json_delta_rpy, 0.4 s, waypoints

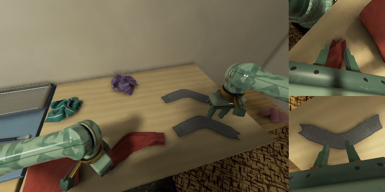R 395 -395 881, 0 0 -100, 19 98 0, 42. L 340 89 826, 0 0 -100, 80 60 0, 38. Base. Head -15 45. Camera 169 -21 1317, 68 -18 -71, -26 -97 0

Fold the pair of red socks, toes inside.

{"right": {"position": {"x": -0.2, "y": 0.6, "z": -0.7}}, "left": {"position": {"x": 1.1, "y": -0.3, "z": -1.5}, "rotation": {"roll": 0.0, "pitch": 0.1, "yaw": -13.9}}, "base": {"forward": -0.1, "left": 0.0, "turn_left": 0.0}, "head": {"pan": 0.6, "tilt": 0.0}}
